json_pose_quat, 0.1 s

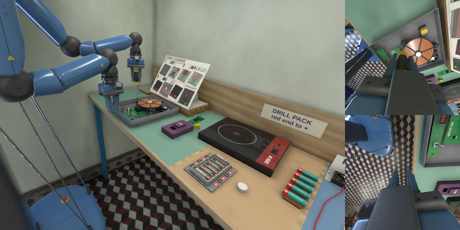R 349 -138 972, 0 0 -100, 99 15 0, 24. L 585 60 1041, 1 1 -100, 80 -60 0, 30. Base. Camera 80 -840 1295, 61 67 -43, 76 -65 7
{"right": {"position": [0.349, -0.138, 0.972], "rotation": [0.002, 0.654, 0.757, 0.001], "gripper": 0.024}, "left": {"position": [0.585, 0.060, 1.041], "rotation": [0.002, -0.895, -0.447, -0.005], "gripper": 0.030}, "base": [0.000, 0.000, 0.000]}

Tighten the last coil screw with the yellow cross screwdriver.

{"left": {"position": [0.584, 0.062, 1.037], "rotation": [0.001, -0.980, -0.198, -0.001], "gripper": 0.000}}
